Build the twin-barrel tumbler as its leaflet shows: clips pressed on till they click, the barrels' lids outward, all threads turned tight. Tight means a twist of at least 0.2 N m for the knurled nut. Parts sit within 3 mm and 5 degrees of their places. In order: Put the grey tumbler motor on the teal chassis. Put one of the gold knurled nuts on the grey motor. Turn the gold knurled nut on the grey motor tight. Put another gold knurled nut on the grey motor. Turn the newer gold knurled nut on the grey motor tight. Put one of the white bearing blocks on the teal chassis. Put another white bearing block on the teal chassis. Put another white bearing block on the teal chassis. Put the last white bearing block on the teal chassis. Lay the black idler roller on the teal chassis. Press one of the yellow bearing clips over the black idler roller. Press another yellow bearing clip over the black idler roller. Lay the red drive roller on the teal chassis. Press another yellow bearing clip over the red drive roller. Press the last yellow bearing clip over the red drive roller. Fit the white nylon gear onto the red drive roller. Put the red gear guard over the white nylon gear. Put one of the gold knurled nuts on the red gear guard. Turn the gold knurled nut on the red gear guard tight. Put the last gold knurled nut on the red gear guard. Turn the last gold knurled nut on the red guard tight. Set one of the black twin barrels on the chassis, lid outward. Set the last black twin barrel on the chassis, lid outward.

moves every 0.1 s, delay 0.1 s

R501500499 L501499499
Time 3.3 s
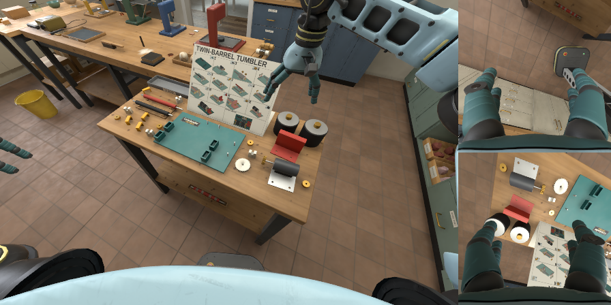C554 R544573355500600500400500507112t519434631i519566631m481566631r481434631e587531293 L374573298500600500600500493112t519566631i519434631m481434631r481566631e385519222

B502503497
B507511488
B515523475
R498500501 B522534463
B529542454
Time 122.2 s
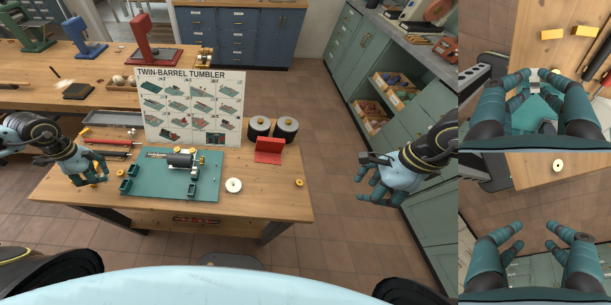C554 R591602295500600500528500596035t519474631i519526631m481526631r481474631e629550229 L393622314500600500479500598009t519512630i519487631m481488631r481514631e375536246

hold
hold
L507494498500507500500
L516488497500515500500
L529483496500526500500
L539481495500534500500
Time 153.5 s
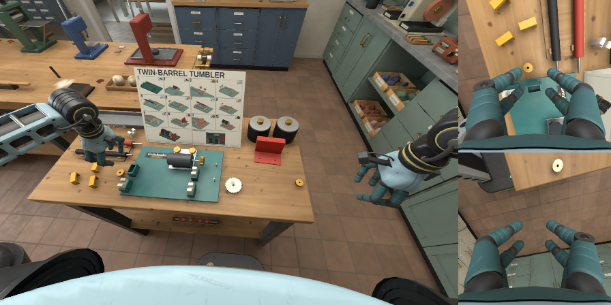C554 R591602295500600500528500596035t519474631i519526631m481526631r481474631e629550228 L398616334477597508525498597037t518527631i519473631m481473631r481527631e376556260

L485499565505515509500e520515541
L485499565505515510500m500499500r500501500e522513539
L486500565505515511500e525510539
L486501564505515511500
L487506561505515511500
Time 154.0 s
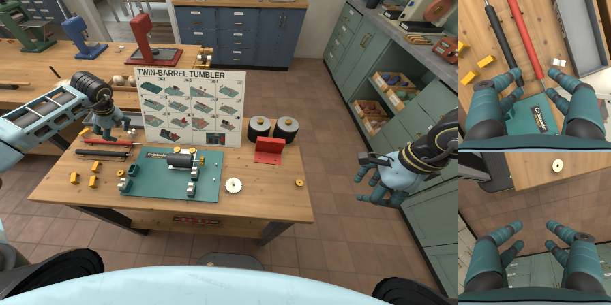C554 R591602295500600500528500596035t519474631i519526631m481526631r481474631e629550228 L392617362468593518545498589039t518528631i519473631m481473631r481528631e385562277

L488511554504514510500i500499500
L491516539504510508500
L494517523503506505500
L497513509
hold
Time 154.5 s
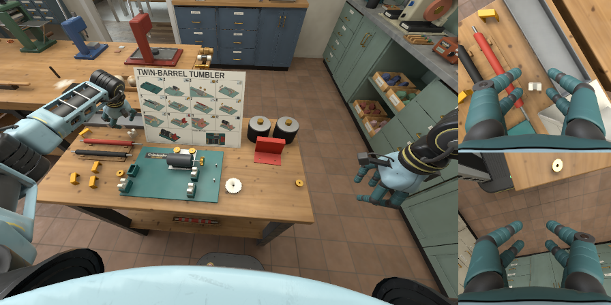C554 R591602295500600500528500596035t519474631i519526631m481526631r481474631e628550228 L388622380462589527558501581039t518528631i519472631m481472631r481528631e396566290

hold
hold
L500500499
hold
hold
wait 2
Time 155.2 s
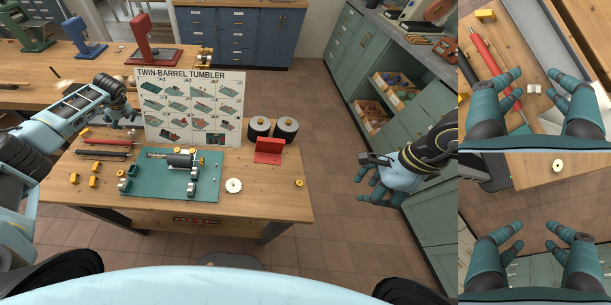C554 R591602295500600500528500596035t519474631i519526631m481526631r481474631e629550228 L387624381461588528559500581040t518528631i519472631m481472631r481528631e396566290

L500506498
L500514498
L501522498
L501525499
L501525498
L500521499
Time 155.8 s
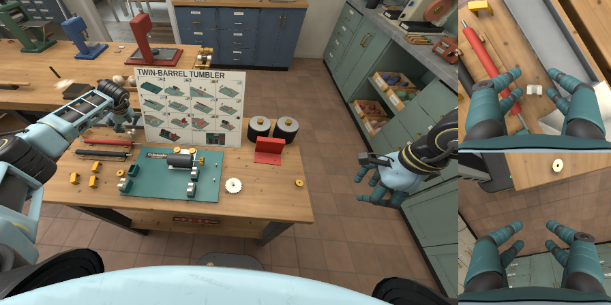C554 R591602295500600500528500596035t519474631i519526631m481526631r481474631e629550228 L388630381461588528559500581040t518528631i519472631m481472631r481528631e398569290

L500514498
hold
hold
hold
Lt500495500i500505500m500505500r500495500
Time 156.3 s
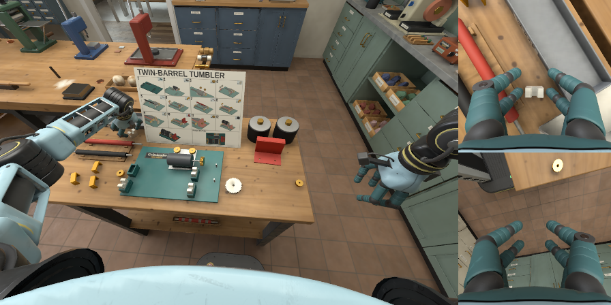C554 R591602295500600500528500596035t519474631i519526631m481526631r481474631e629550228 L388636381461588528559500581040t518528631i519472631m481472631r481528631e399571291

hold
Lt500495500i500505500
Lt500495500i500505500m500505500r500495500
Lt500495500i500505500m500505500r500495500
Lt500495500i500505500m500499500r500501500
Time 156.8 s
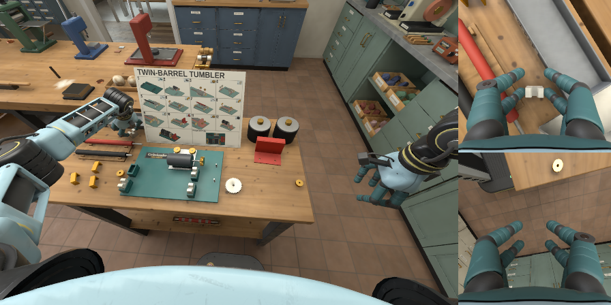C554 R591602295500600500528500596035t519474631i519526631m481526631r481474631e629550228 L388635381461588528559500581027t518521631i519478631m481477631r481523631e399571291

Lt500495500i500505500m500499500r500501500
Lt500495500i500505500
Lt500495500i500505500
Lt500495500i500505500
Lt500495500i500505500
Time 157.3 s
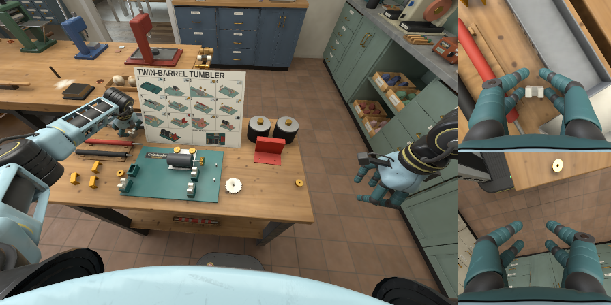C554 R591602295500600500528500596035t519474631i519526631m481526631r481474631e629550228 L388635381461588528559500581012t518513631i519485631m481476631r481524631e399571291

Lt500495500i500505500
Lt500495500i500505500
Lt500495500i500505500
Li500505500
Lt500498499i500502499m500503499r500497499
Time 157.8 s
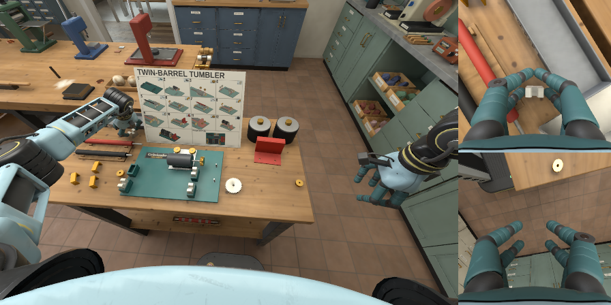C554 R591602295500600500528500596035t519474631i519526631m481526631r481474631e629550228 L388635381461588528559500581000t518506632i519492632m481476631r481524631e399571291

Lt500494497i500509496m500510497r500490497
Lt500496498i500506497m500507498r500493498
Lm500506499r500494499
Li500505498
hold
Lt500497499
Li500504498
hold
Lt500498499
hold
hold
hold
hold
hold
hold
hold
hold
Li500504498
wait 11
Li500503499
hold
Lt500499499
hold
Li500503498
L500498499t500498499
L500492499i500503498
L500484499
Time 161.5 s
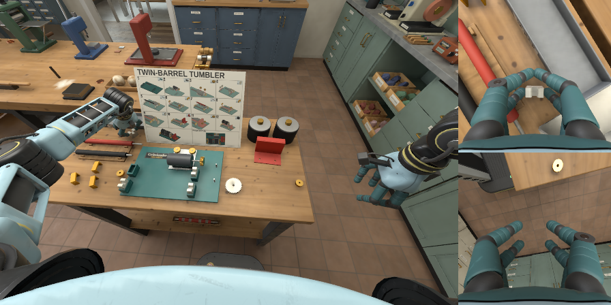C554 R591602295500600500528500596035t519474631i519526631m481526631r481474631e629550228 L388635381461588528559500581000t518506631i519492630m481478631r481522631e399571291

L500472499
L500464499
L499465498
L500471499
L499482499
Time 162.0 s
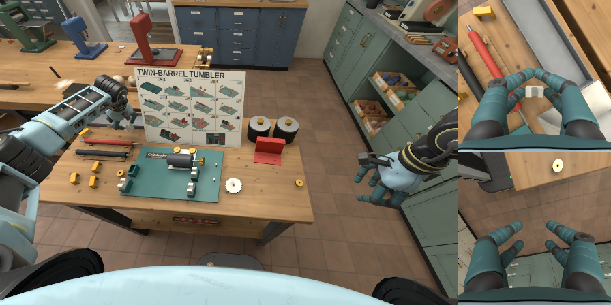C554 R591602295500600500528500596035t519474631i519526631m481526631r481474631e629550228 L388624381461588528559500581000t518505630i519492630m481478631r481522631e396567290

Li500504499
L500497499
hold
hold
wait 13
L502494494500498500500
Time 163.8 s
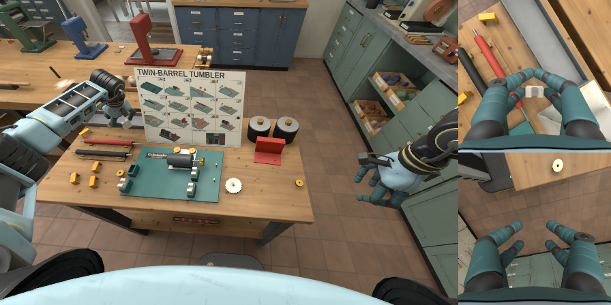C554 R591602295500600500528500596035t519474631i519526631m481526631r481474631e629550228 L388620381461588528559500581000t518506630i519492630m481478631r481522631e396565290

L504488488500496500500
L508481475500491499500
L512479463499487499500
L516484451499484498500
L519490443499483499500
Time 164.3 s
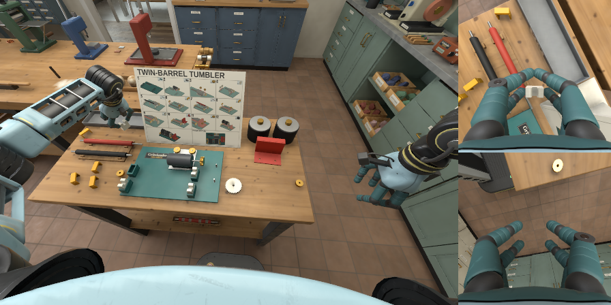C554 R591602295500600500528500596035t519474631i519526631m481526631r481474631e629550228 L391615372459588524550499587000t518506630i519492630m481478631r481522631e392564286

L521496439499482499500
L521498438499481499500
L521500437498481499500
L521501438498481500500
L520506441498481501500
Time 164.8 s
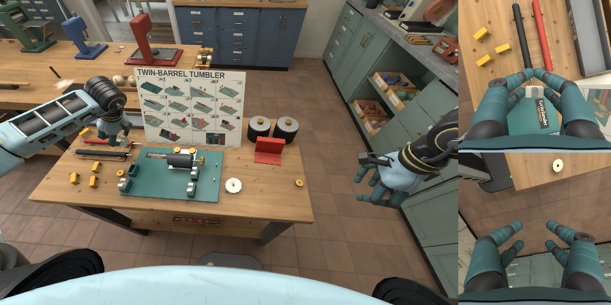C554 R591602295500600500528500596035t519474631i519526631m481526631r481474631e629550228 L399613347456589514526498596000t518506630i519492630m481478631r481522631e384562276

L518512448498482501500
L513517463498487500500
L507519478499492500500
L503514489
hold
